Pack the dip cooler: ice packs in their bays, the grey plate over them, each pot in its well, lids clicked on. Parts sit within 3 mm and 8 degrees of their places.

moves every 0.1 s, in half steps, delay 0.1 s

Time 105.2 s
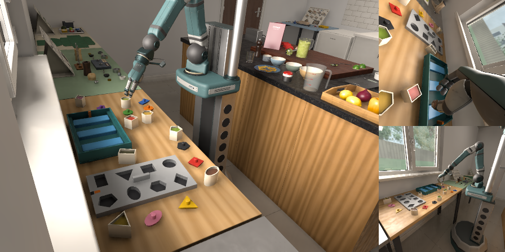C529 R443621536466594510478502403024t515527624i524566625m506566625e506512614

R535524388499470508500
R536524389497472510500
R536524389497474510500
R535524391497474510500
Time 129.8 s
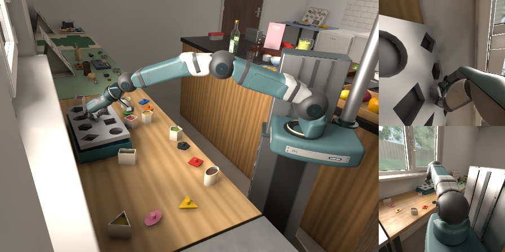C529 R409636507469578554414500450007t515536624i524557625m506557625e533568482

hold
R501498502497502502500
R501498502495506504500
R503498500495504504500
hold
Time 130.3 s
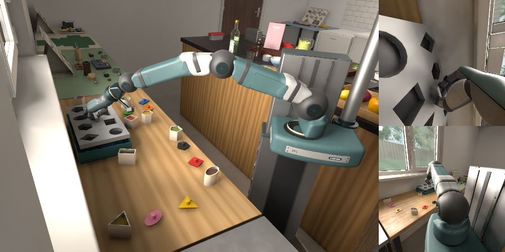C529 R409636507469579553413498451007t515536624i524557625m506557625e533568482

hold
hold
hold
hold
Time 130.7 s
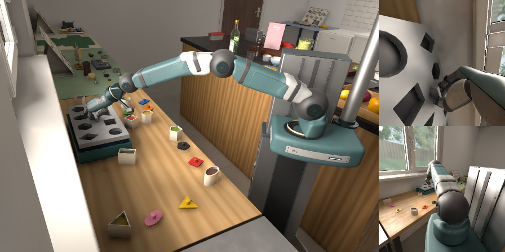C529 R409636507468579553412497452007t515536624i524557625m506557625e533567482

hold
R500506500
R498514501
R498518501t502515495
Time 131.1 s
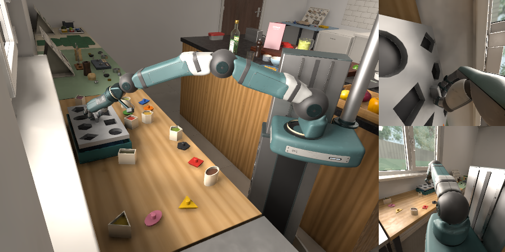C529 R409636507469579553412497452007t515536624i524557625m506557625e533567482

R500516500
R502518499
R502522499
R500524500
